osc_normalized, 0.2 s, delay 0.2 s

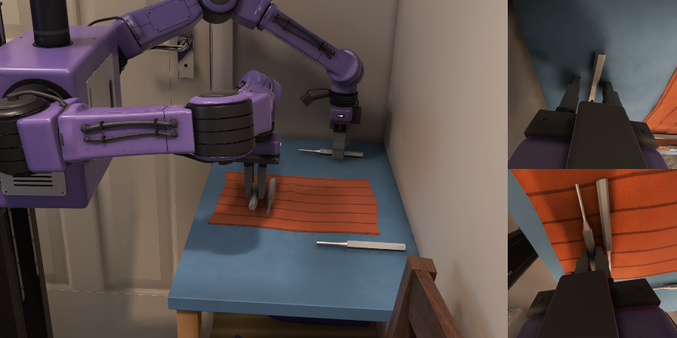R 413 62 810, -1 0 -100, 100 -9 -1, 14. L 620 331 793, 0 0 -100, -19 -98 0, 44. Base. Camera 402 -1087 1377, 1 91 -41, 100 0 2

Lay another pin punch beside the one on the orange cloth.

[0.000, 0.000, 0.000, 0.000, 0.000, 0.000, 1.00, 0.000, 0.000, 0.000, 0.000, 0.000, 0.000, 0.07, 0.000, 0.000, 0.000]
